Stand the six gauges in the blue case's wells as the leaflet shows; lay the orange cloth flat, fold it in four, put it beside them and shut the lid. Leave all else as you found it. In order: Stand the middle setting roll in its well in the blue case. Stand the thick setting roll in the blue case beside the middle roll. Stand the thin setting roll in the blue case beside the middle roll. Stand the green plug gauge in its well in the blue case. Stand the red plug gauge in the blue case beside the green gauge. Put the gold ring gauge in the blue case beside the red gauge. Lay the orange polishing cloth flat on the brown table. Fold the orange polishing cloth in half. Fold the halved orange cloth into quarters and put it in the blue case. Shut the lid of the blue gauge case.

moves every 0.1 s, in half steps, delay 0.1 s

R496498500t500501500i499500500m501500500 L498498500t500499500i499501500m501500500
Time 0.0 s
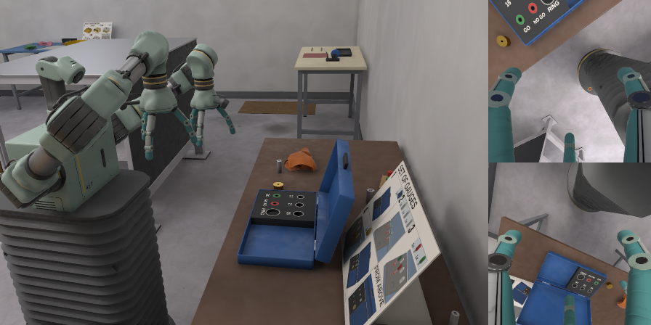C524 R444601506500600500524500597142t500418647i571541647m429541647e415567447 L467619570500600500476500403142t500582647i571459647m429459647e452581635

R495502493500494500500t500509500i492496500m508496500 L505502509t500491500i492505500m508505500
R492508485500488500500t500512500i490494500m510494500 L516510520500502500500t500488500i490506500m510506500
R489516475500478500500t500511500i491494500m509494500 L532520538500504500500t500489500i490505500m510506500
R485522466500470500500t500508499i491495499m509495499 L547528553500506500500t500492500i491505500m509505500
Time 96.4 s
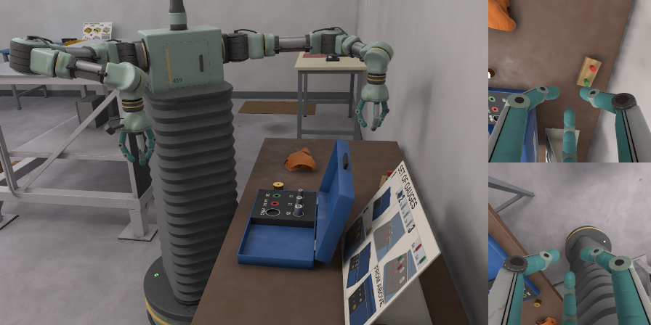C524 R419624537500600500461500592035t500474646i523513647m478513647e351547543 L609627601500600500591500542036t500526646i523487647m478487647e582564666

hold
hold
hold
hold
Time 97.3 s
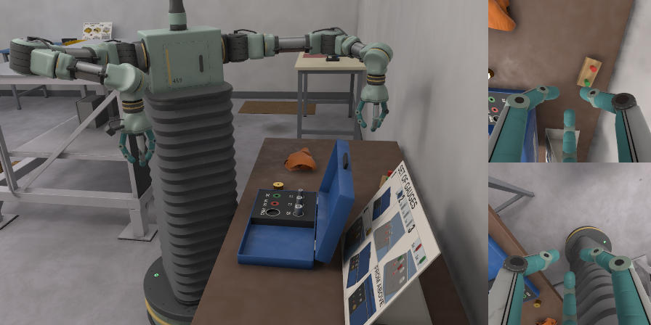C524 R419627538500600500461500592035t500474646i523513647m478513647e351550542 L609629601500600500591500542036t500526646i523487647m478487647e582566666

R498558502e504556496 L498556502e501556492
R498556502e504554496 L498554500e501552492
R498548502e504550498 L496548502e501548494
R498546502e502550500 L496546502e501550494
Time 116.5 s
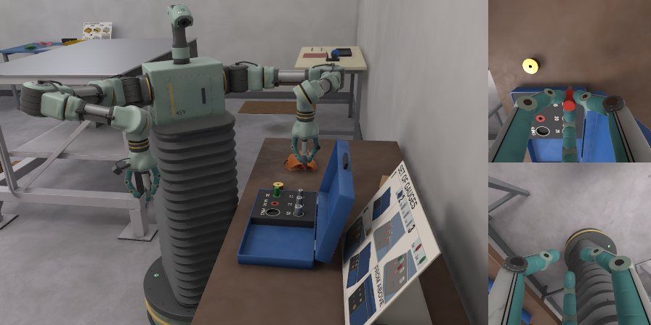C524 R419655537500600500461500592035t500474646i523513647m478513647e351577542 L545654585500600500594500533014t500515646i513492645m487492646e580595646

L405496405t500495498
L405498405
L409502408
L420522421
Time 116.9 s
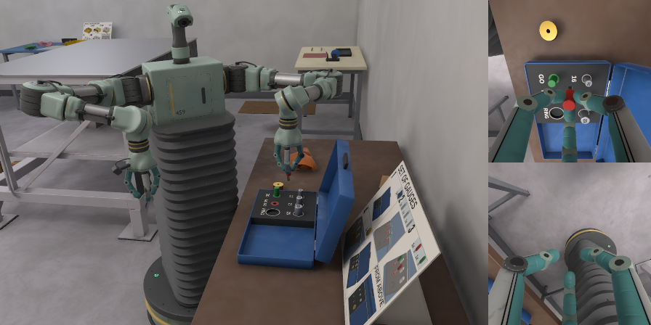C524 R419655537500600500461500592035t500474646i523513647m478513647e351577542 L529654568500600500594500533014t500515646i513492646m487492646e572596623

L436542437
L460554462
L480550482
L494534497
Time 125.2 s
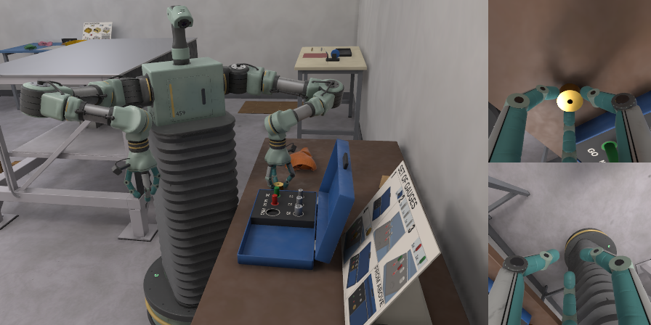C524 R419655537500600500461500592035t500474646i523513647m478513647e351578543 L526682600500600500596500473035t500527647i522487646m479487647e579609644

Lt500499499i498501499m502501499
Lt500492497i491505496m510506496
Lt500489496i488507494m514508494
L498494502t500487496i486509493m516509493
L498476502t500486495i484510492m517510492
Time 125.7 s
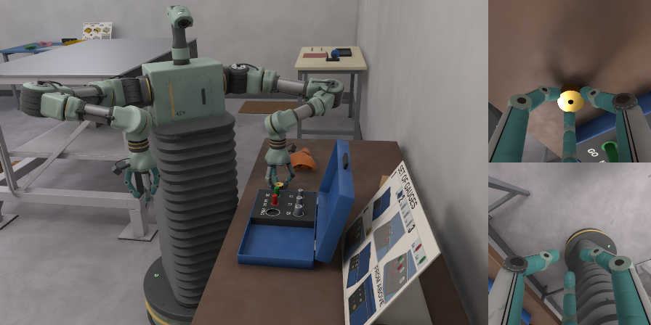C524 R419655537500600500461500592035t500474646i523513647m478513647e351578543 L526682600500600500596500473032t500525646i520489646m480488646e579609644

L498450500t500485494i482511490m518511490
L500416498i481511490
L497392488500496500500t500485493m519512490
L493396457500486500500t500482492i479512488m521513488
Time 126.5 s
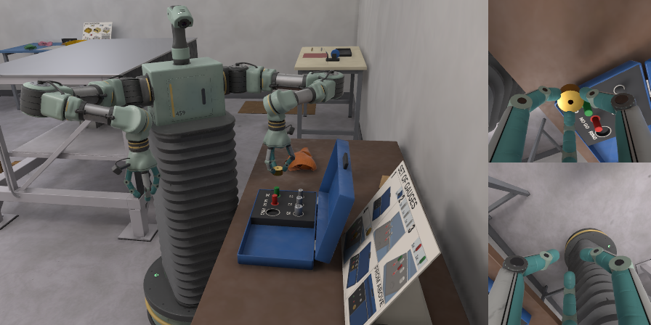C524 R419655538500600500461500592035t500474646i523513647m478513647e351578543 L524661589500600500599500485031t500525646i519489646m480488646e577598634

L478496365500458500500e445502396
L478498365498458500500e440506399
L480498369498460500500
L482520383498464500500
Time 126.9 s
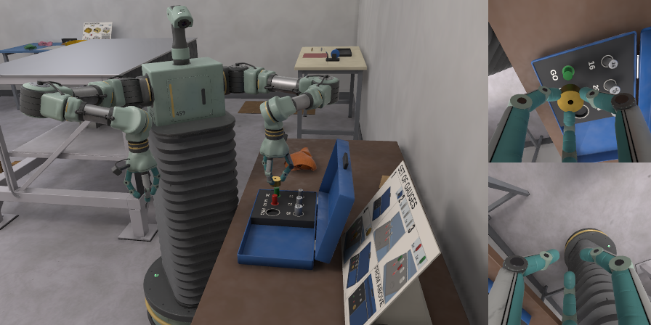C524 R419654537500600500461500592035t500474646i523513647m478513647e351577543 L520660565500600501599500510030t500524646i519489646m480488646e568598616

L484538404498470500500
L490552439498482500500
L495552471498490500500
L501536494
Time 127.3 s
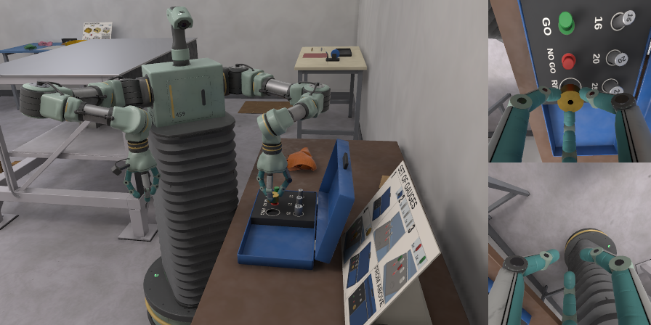C524 R418655537500600500461500592035t500474646i523513647m478513647e351578543 L517666546500600501596500529030t500524646i519489646m480488646e559602603

hold
hold
hold
hold
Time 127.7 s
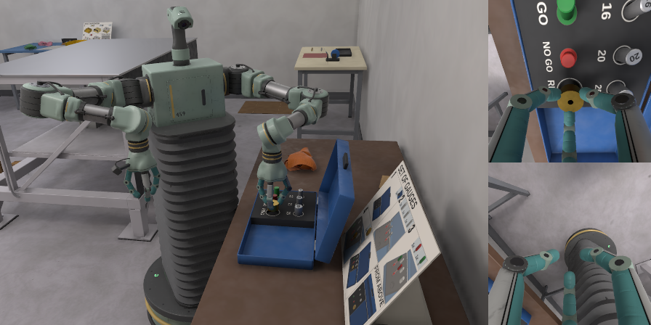C524 R419655537500600500461500592035t500474646i523513647m478513647e351578543 L517671545500600500595500530030t500524646i519489646m480488646e558606603

L500504504
L498512504
L498518504
L500518502
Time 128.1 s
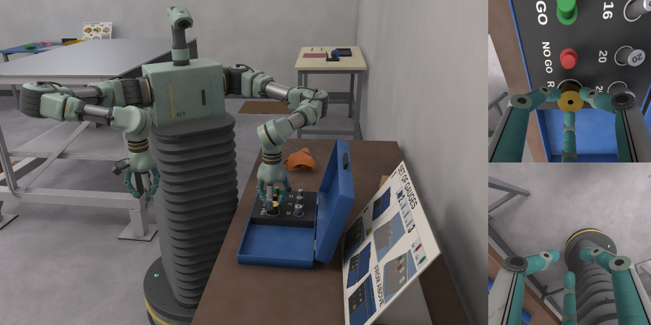C524 R419655537500600500461500592035t500474646i523513647m478513647e351578543 L517672545500600500595500530030t500524646i519489646m480488646e558606603

L500518502
L500516502
hold
hold
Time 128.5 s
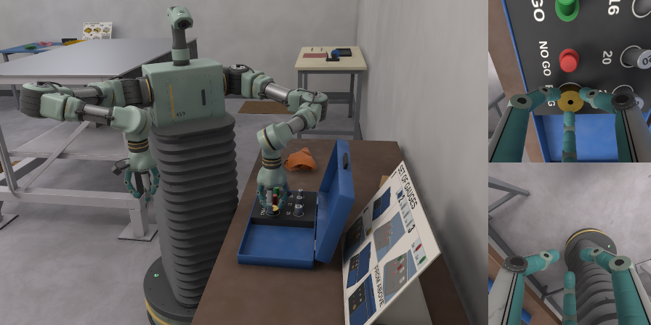C524 R419655537500600500461500592035t500474646i523513647m478513647e351578543 L517676545500600500595500530030t500524646i519489646m480488646e557609603

hold
hold
R515498508500504500500t500498500i501501500m498501500 L500498504t500490496i488508494m513508494
R535498514500510500500 Lt500501500i499500500m501500500
R562498525500518500500t500498500 Lt500501500i501499500m499499500
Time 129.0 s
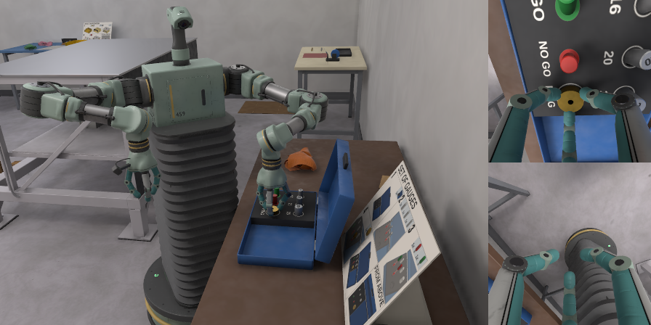C524 R420655538500600500462500592037t500474646i523513647m477513647e351578543 L517676545500600500595500530031t500525646i519489646m480488646e557609603

R581500531500524500500i501501500m499501500 Lt500502500i502499500m498499500
R599500537500528500500 Lt500503500i502498500m497498500
R609500538500530500500 L502494502t500508500i508495500m492496500
R612498540500532500500 L502478502t500509500i509495500m491496500
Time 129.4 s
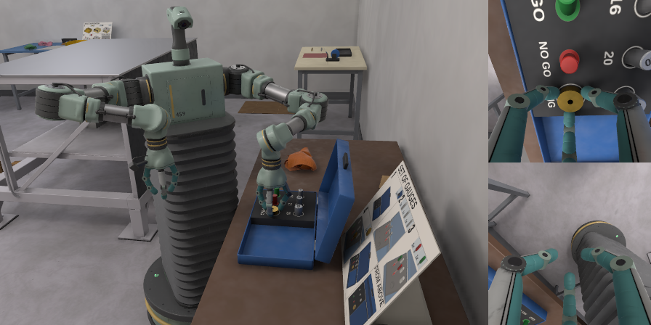C524 R434655543499600500476500597040t500472646i524514647m476514647e364579537 L517676545500600500595500530038t500528646i522487646m477486646e557609603

R610500540498532500500 L500456502t500506500
R604500539498532498500e614510486 L499426506500504498500
R597500536500528498500e605508493 L497408510500510498500
R577498530500522498500 L494416517500522500500
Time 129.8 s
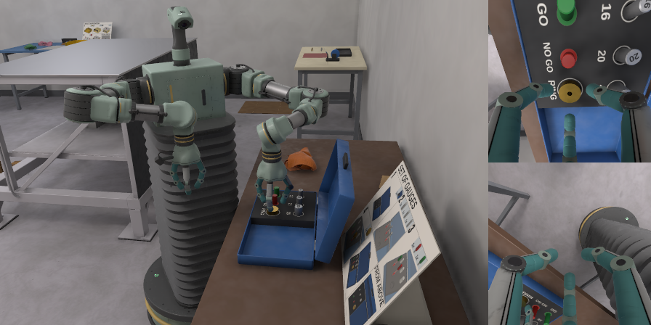C524 R453655549499600499495501600040t500472646i524514647m476514647e385580533 L517668545500600500596500529055t500536646i530482646m469483646e558605603

R554498522500516500500 L491440525500534500500
R529498513500510500500 L491466529500542500500
L489480531500546500500
L489486529500546500500
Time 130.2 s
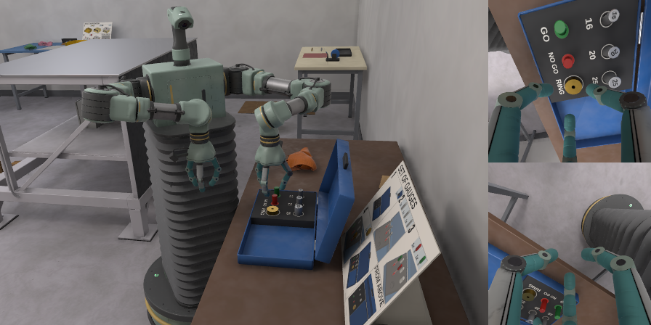C524 R463656553499600500504500600040t500472646i524514647m476514647e397581533 L516658550500600500600500506055t500536646i531482646m469482646e560596605

L489488531500546500500
L491490531500544500500
L491490531500544500500
L491490531500544500500
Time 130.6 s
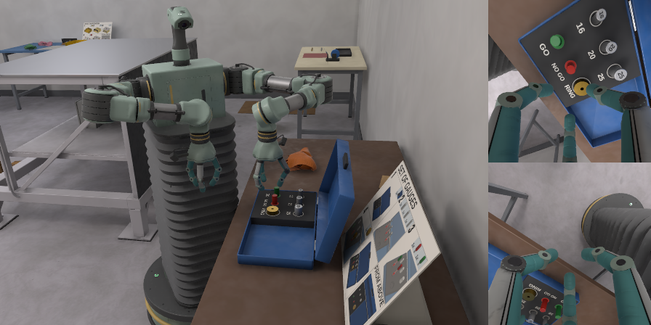C524 R462656553499600500504500600040t500472646i524514647m476514647e397581533 L515657554500600500598500482055t500536646i531482646m469482646e561595607

L489490531500546500500
L489490531500546500500
L489490529500544500500
L491490529500544500500
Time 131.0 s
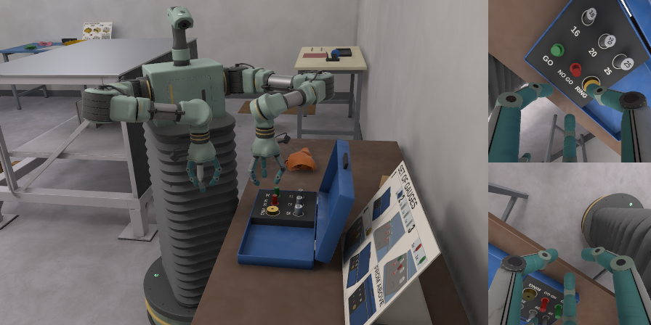C524 R462656553499600500504500600040t500472646i524514647m476514647e397581533 L513656559500600499590500455055t500536646i531482646m469482646e563592609

L491490531500544500500
L491490531500546500500
L489490531500544500500
L489490529500544500500
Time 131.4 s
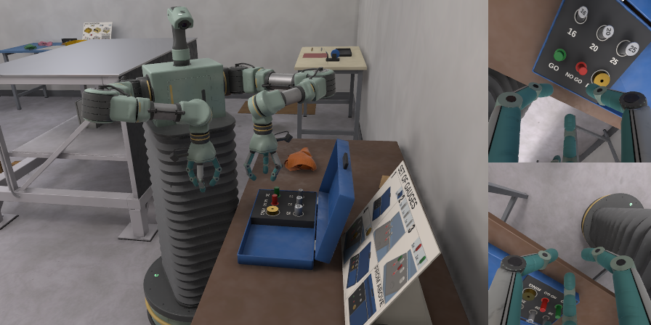C524 R462656553499600500504500600040t500472646i524514647m476514647e397581533 L512654564500600499574500433055t500536646i531482646m469482646e564590611

L489492527500540500500
L491492523500532500500
L494494517500524500500
L497494512
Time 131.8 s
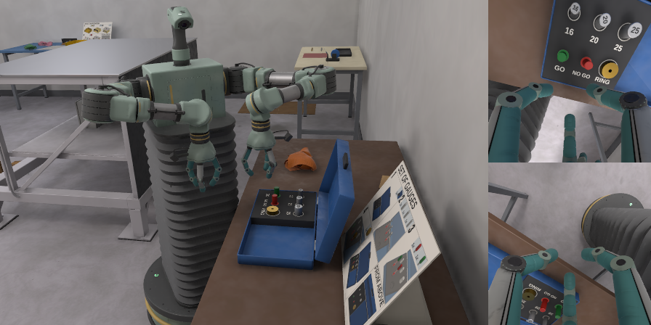C524 R462656553499600500504500600040t500472646i524514647m476514647e397581533 L510653569500600499557500418055t500536646i531482646m469482646e565588612

L497496506
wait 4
L498498502
L496498502
hold
hold
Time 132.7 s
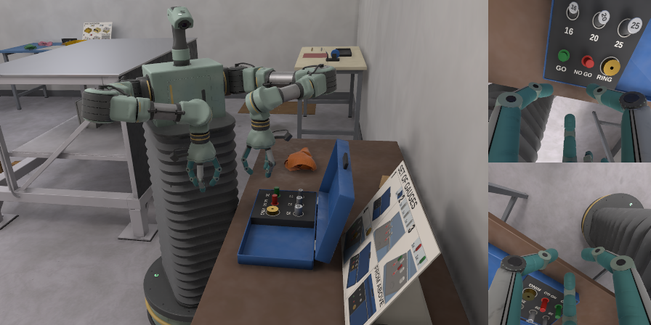C524 R462656553499600500504500600040t500472646i524514647m476514647e397581533 L510653569500600499554500416055t500536646i531482646m469482646e565588612

hold
hold
B499500505
B498501514
B497501525
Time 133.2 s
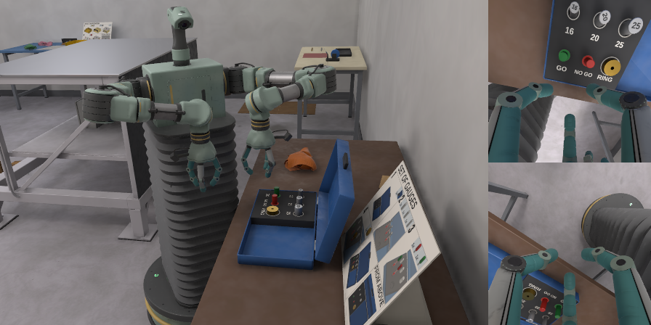C524 R463656553500600500503500600040t500472646i524514647m476514647e398581533 L510653570500600499555500416055t500536646i531482646m469482646e565588613

L500498504500502500500 B496502534
B494502544
B493503552
B492503561
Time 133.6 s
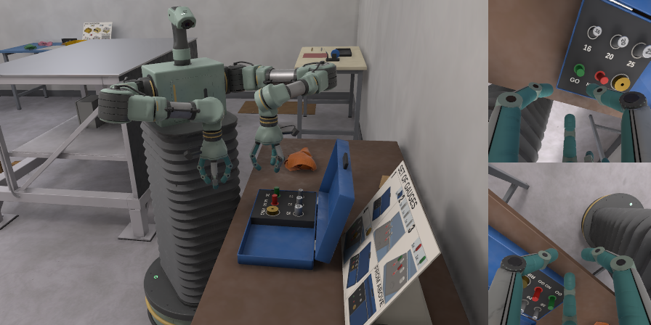C524 R476656560500600500491500600040t500472646i524514647m476514647e414581531 L520653583500600500564500423055t500536646i531482646m469482646e569588633

B491503567
B490503574
B489503578
B489503582
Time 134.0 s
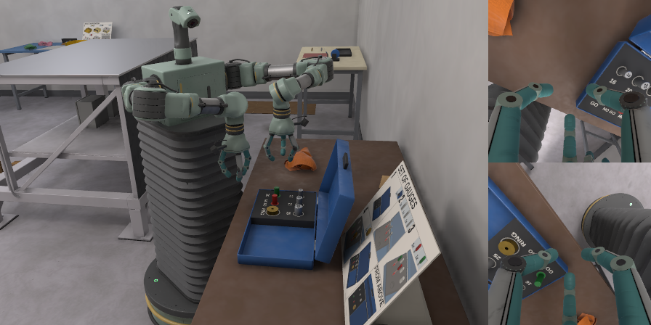C524 R494656574499600500470500595040t500472646i524514647m476514647e439581533 L532653606500600499579500438055t500536646i531482646m469482646e570588665

B489503583
L498496502 B489504585
B488504584
B489504583
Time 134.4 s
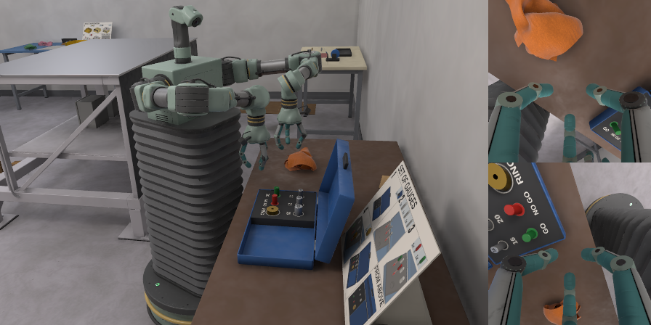C524 R511656595499600500448500585040t500472646i524514647m476514647e467581542 L540653635500600499591500459055t500536646i531482646m469482646e563588701

B489503580
B490503576
B490503570
B492503563
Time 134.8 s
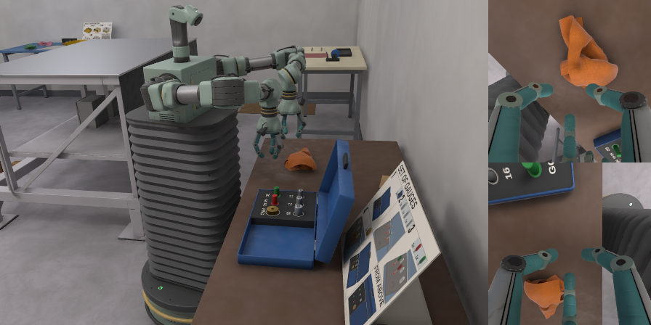C524 R520656614499600500432500574040t500472646i524514647m476514647e485581552 L541653660500600499598500478055t500536646i531482646m469482646e552588726

B493503556
B494502547
B495502538
B496501529
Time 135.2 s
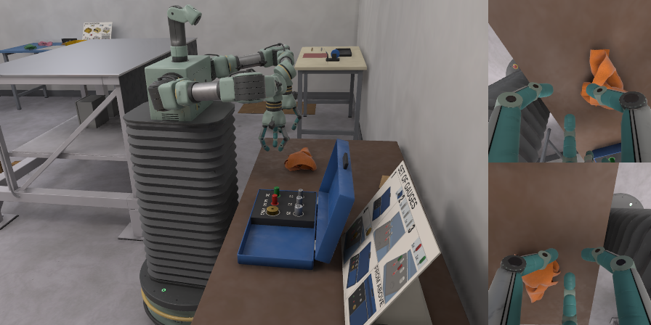C524 R525656631500600499422500562040t500472646i524514647m476514647e501581565 L539653679500600499600500493055t500536646i531482646m469482646e538588747

B497501519
B499500508
hold
hold
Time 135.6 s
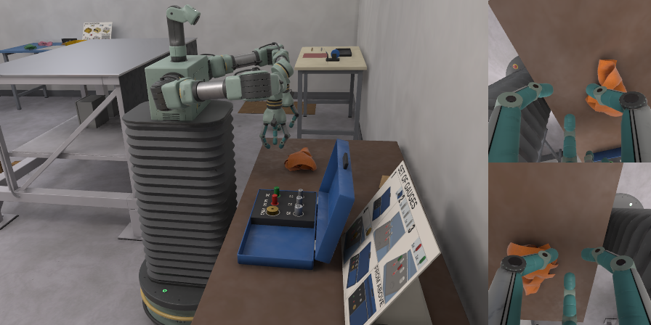C524 R526655636500600499419500558040t500472646i524514647m476514647e506581570 L537653685500600499600500498055t500536646i531482646m469482646e532588754

hold
hold
hold
R502502502503500494500
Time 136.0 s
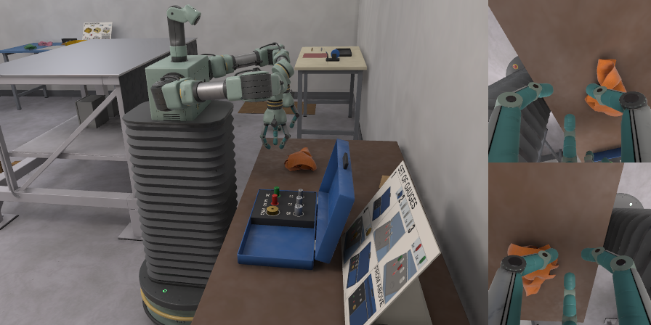C524 R526656635500600500419500559040t500472646i524514647m476514647e506581570 L538653684500600499600500498055t500536646i531482646m469482646e533588754

R508510505505502488500
R513522509512504481500
R519530512515504473500
R523534514520504468500
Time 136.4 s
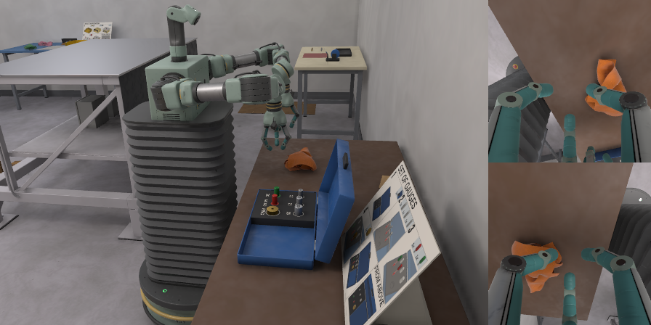C524 R528658637507600504420503560040t500472646i524514647m476514647e506583569 L538653684500600499600500498055t500536646i531482646m469482646e533588754

R524536517520504464500
R526538519522506464500
R526540519520506464500
R528544519520504466500
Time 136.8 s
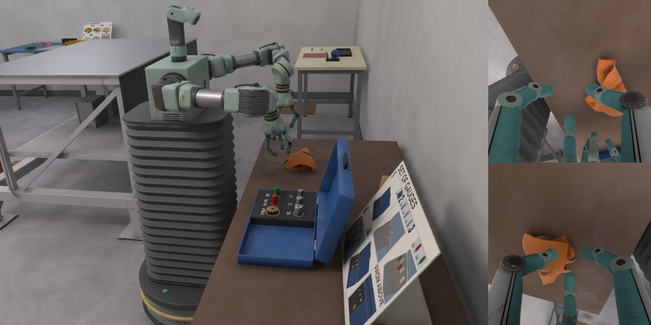C524 R534666640530594516424513564040t500472646i524514647m476514647e504594564 L538653684500600499600500498055t500536646i531482646m469482646e533588754

R528546519517504470500
R526548517512502479500
R524546517507502487500e503548512
R521540514e506534517
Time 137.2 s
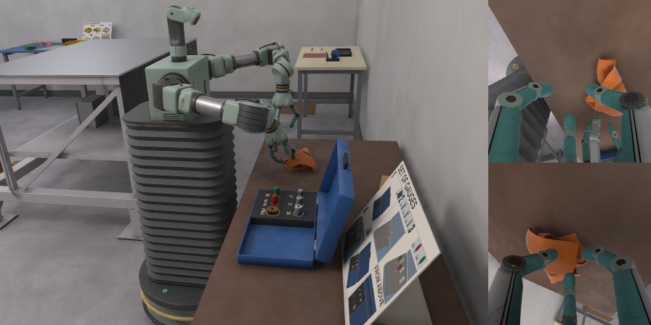C524 R539674644543587523427519566040t500472646i524514647m476514647e503606563 L538653684500600499600500498055t500536646i531482646m469482646e533588754

R517534512
R510522505
hold
hold
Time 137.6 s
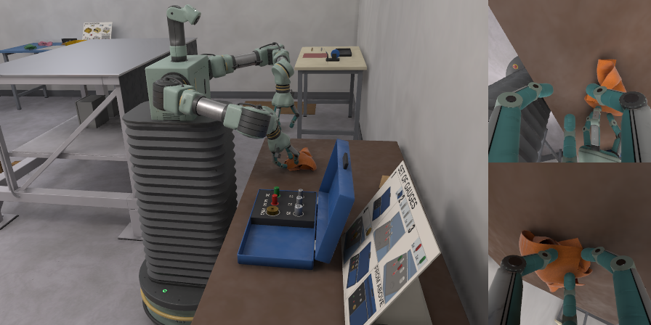C524 R542679645544587523428519566040t500472646i524514647m476514647e503609565 L538653684500600499600500498055t500536646i531482646m469482646e533588754

hold
R498502502t500504501i496498500m504498500
R498504502i495497500m505497500
Rt500505500i495497500
R498500500t500506500i495497500m505497500
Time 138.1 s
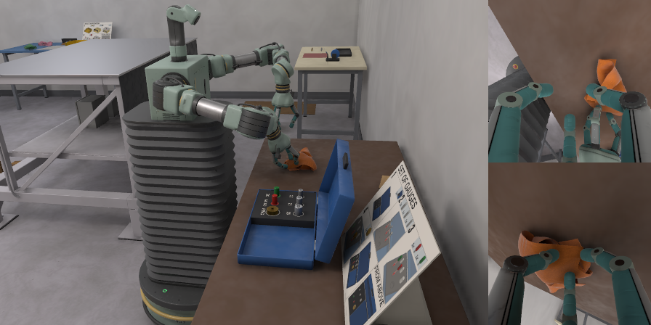C524 R542680645544587523428519566033t500475647i521512647m479512647e503610565 L538653684500600499600500498055t500536646i531482646m469482646e533588754

Rt500506500i495497500m505497500
Rt500506500i495497500m505497500
Rt500506500i495497500m505497500
Rt500506500i495497500m505497500
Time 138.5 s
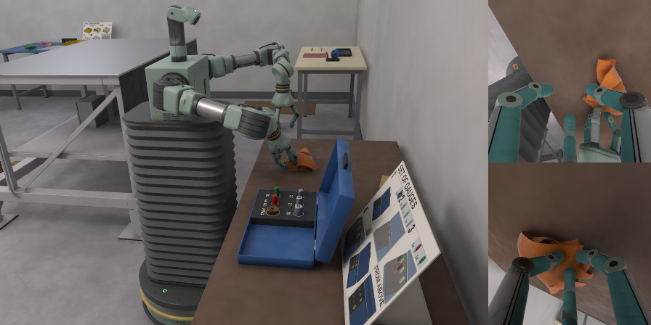C524 R542680645544587523428519566020t500482647i516509647m484509647e503610565 L538653684500600499600500498055t500536646i531482646m469482646e533588754

Rt500506500i494497500m505497500
Rt500506499i494497499m505497499
Rt500506499i494497499m506497499
Rt500506499i494497499m505497499
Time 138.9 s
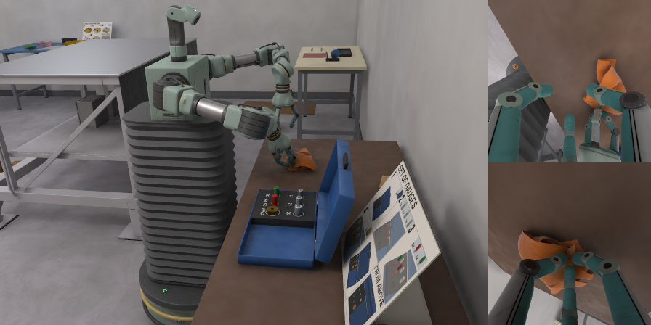C524 R542680645544587523428519566009t500489647i511506647m489507647e503610565 L538653684500600499600500498055t500536646i531482646m469482646e533588754

Rt500505500i495497500m504497500
Ri495496500m504496500
Rt500501499i494495499m505496499
Ri493494498m506495499
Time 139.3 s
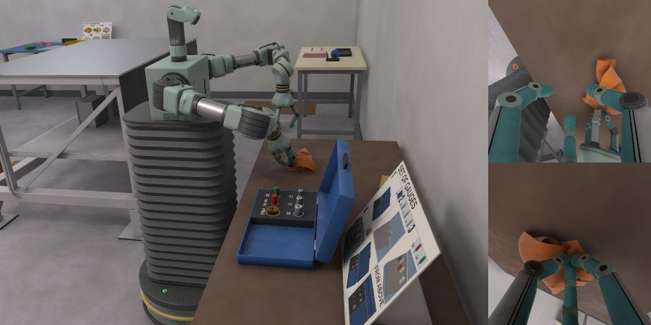C524 R542680645544587523428519566003t500490648i507506649m493506648e503610565 L538653684500600499600500498055t500536646i531482646m469482646e533588754

Rm507495499
R498496500t500508497i492494495m506495496
R498484500t500515493i484490489m514492490
R498466500t500521489i477486482m521488483
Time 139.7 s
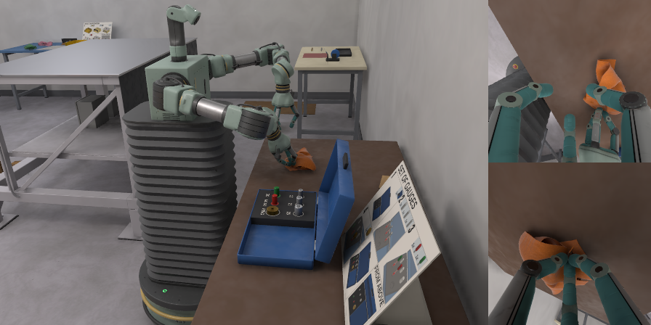C524 R542680645544587523428519566001t500488648i505504649m494503649e503610565 L538653684500600499600500498055t500536646i531482646m469482646e533588754

R498444500t500522488i476485481m522486482
R498432500
R498434500
R496448500e502462500
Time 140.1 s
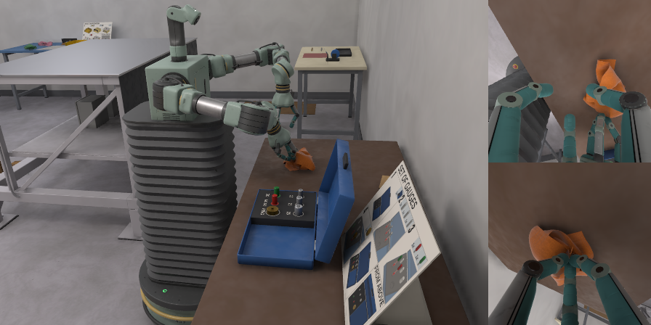C524 R542671645544586523428519566000t500490648i505505649m495504648e504603564 L538653684500600499600500498055t500536646i531482646m469482646e533588754

R496468500
hold
R498494500
hold
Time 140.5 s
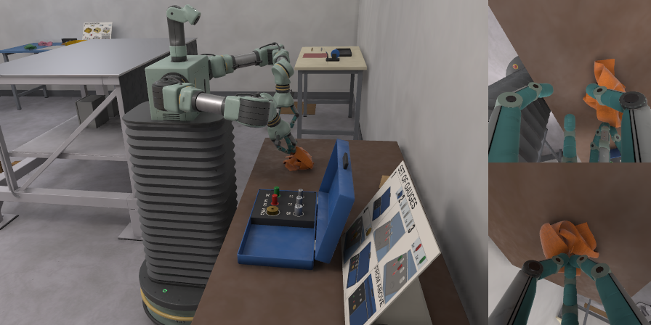C524 R542666645544587523428519566000t500490648i505505649m495504648e504599564 L538653684500600499600500498055t500536646i531482646m469482646e533588754

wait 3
R498498502
hold
hold
R498488500496494500500 L502494500498506502500t500496500i496502500m504502500
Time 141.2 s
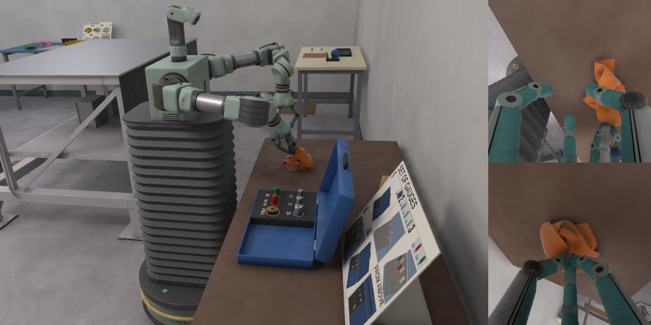C524 R542666645544587523428519566000t500490648i505505649m495504648e504599564 L538653684500600499600500498055t500536646i531482646m469482646e533588754

R498474500492486499500 L506488499496514504500
R498456500488476497500 L512480497491526507500
R498444502484468496500 L517474496489534509500i498501500m502501500
R498434500480462496500 L521470496487538511500t500494498i491505497m509505497
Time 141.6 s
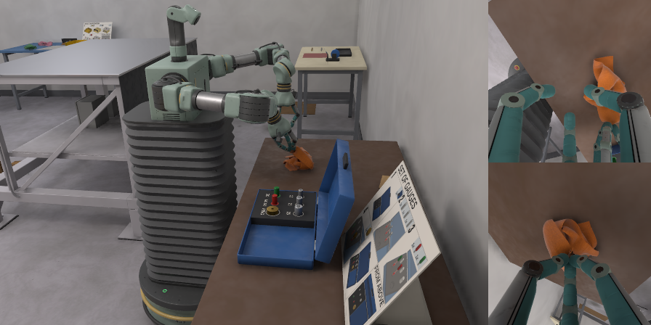C524 R542662645543587523424522561000t500490648i505505649m495504648e504596564 L539652684498600497600502491048t500532646i527484646m472484646e532587755

R496428500480460496500 L521470496485542510500t500498500i497502499m503502499
R496426498480458496500e491420507 L523470496485542510500t500492498i490506497m510506497
R494426497480458496500i476484481 L521470496483544510500t500502502i504498502m496498502
R494426495480458496500 L523468496483542510500
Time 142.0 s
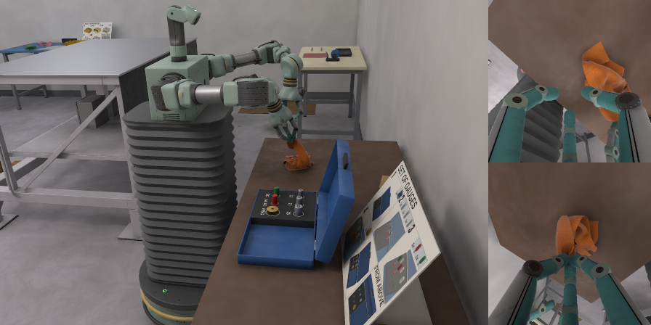C524 R542651645540589523413530538000t500490648i505505649m495504648e503583565 L542647683490599490594506466037t500528645i522487645m478487645e531586757

R492428495480458496500 L521468496483544510500
R492428495482458496500 L523468496483542508500t500502500
R492428495482458496500 L521468494481544508500m499499500
R492428495483458494500 L521468494481542508500
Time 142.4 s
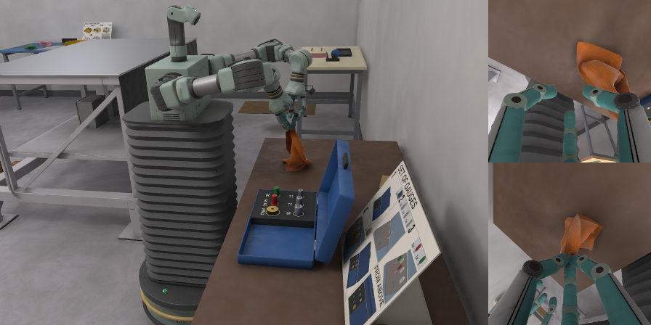C524 R541637644536591522407535508000t500490648i505505649m495504648e499568566 L547641682479596483580507440044t500530647i526485647m474485647e531584756

R492426495483456494500 L521468494479542508500
R492428495482456496500 L523468496479542508500
R492428495482456496500 L523470496477542506500
R492428495482456496500 L523470496477542506500
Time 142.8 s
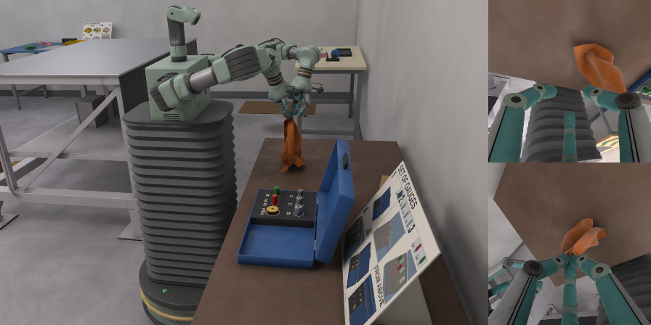C524 R540626644534592522409538483000t500490648i505505649m494504648e496561566 L550636681471593479564503423045t500531646i526485647m474485646e532583755

R490428497482456496500 L521470494475540505500
R490426495482456496500 L521468494475540505500
R490428495484456496500 L521470494476538503500
R492428495484456496500 L521470494474540503500
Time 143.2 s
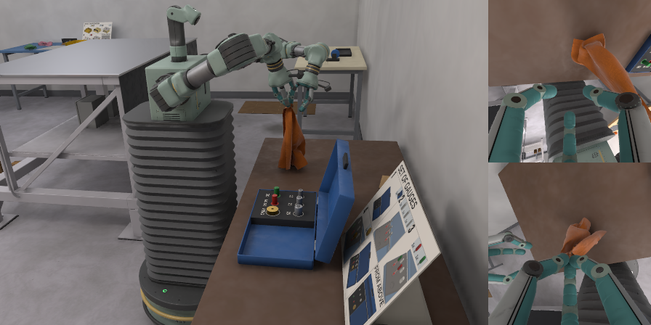C524 R539614643530593520418536456000t500490648i505505649m494504648e493553567 L554631680461588474544493410045t500531646i526485647m474485646e533582751

R492428495486456497500 L521470496474538503500
R492426495486456497500 L521470494473538505500
R492426495486456497500 L519472496476536503500
R492428495486454497500 L515476496479530504500
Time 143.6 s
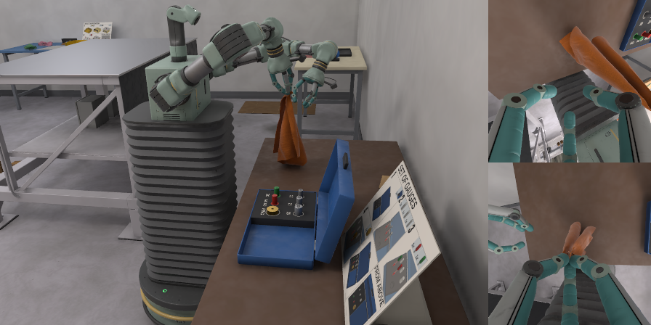C524 R538602642527594520433533433000t500490648i504505649m494504648e489547568 L558626680453583470523479405045t500531646i526485647m474485646e535581745

R492428495486454497500 L508482497486522502500
R490428495486454497500 L504488496492512501500
R490428495486456497500
R490430497486458497500
